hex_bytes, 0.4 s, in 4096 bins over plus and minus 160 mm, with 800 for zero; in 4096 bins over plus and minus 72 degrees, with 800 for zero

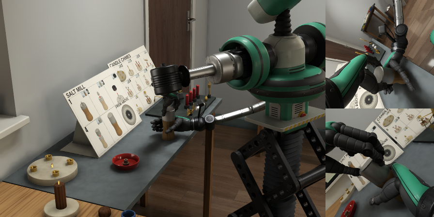R -13 835 1894, -80 13 -59, -59 -1 81, 90, tips 15 -6 124, 21 102 125, 4 95 126, -13 96 122, -28 102 104. L 24 767 1917, -22 94 25, -64 5 -77, 48, tips 14 -14 124, 23 -77 125, 6 -77 125, -10 -43 56, -22 -42 51. Base. Camera 899, 0 37 93, 100 0 0

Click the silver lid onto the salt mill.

7F08018028008008001108028197FE7FF7E18068008008008008008007FD7EE800800800800800800800A92800800800800800800800800800800800800800800800800800800
